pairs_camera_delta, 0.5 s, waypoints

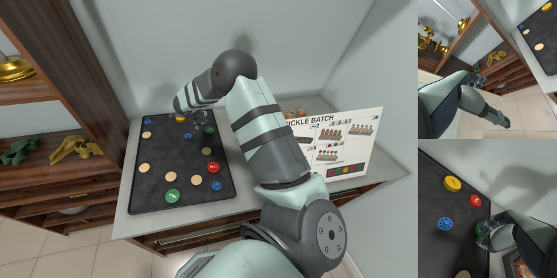R -47 -62 768, 0 67 75, 31 -71 63, 14, tips 13 26 104, 20 52 105, 5 53 105, -8 34 55. L -383 185 261, 0 66 75, 62 59 -51, 81, tips 13 10 103, 18 -89 104, 3 -89 105, -11 -90 102. Base. Head -39 49. Camera 639, 0 -66 -75

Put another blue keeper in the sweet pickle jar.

R: position x=-64 y=-3 z=+31 rotation rx=+0.0 ry=-9.4 rz=-10.4 thumb thumb_x=+0 thumb_y=+0 thumb_z=+0 index index_x=+0 index_y=+0 index_z=+0 middle middle_x=+0 middle_y=-1 middle_z=+0 ring ring_x=+0 ring_y=+0 ring_z=-1 | L: position x=+0 y=+0 z=+0 | base forward=+0 left=+0 turn_left=+0.0 | head pan=+0.1 tilt=+0.0
